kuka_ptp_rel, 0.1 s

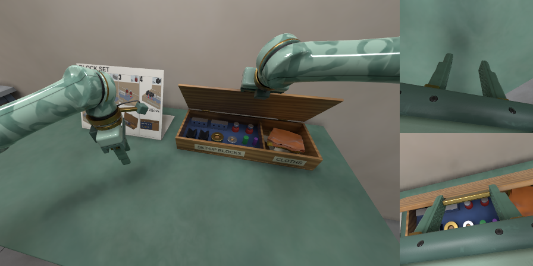R joints 124 38 -107 110 83 -92 118, 609 -182 1122, 76 -15 -63, -20 -98 -2, 70. L joints 85 49 -68 116 136 -132 43, 440 224 998, -1 0 -100, -94 -35 1, 43. Torso joints 300. Base. Head 0 43. Camera 165 1 1341, 73 0 -68, 0 -100 0

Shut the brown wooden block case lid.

R: PTP_REL {A1 -0.13, A2 0.27, A3 -0.46, A4 1.96, A5 -0.38, A6 -0.87, A7 2.04}
R: GRIP(66.5)
